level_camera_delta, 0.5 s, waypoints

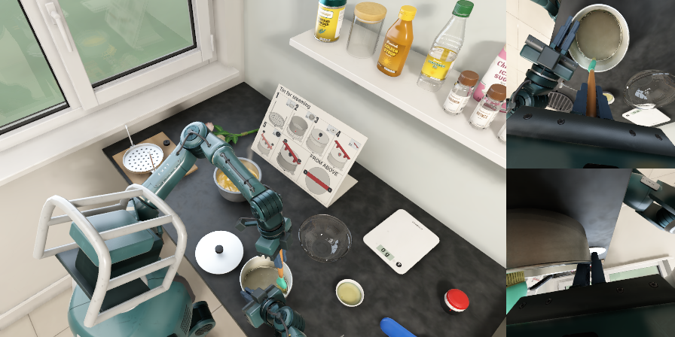R -12 1030 428, -52 61 61, -76 0 -65, 5. L 80 892 462, 21 96 -19, 50 6 86, 13. Base. Camera 1091, 1 75 67, 100 -1 0

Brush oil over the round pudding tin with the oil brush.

R499500500500500502495 L498497532538482505487 B500500500
